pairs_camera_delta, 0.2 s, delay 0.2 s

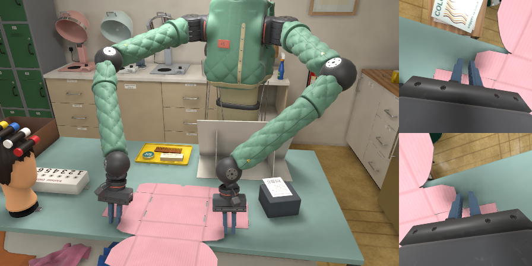R -303 311 1027, -9 98 17, -98 -11 14, 16. L 103 329 983, 3 99 16, -100 1 9, 15. Base. Camera 1638, 0 -89 -45

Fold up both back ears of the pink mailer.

R: position x=+4 y=-8 z=-5 rotation rx=-0.5 ry=+1.0 rz=-2.1 grip=+1 | L: position x=-3 y=-9 z=-5 rotation rx=+0.0 ry=-1.3 rz=+2.2 grip=+1 | base forward=+0 left=+0 turn_left=+0.0
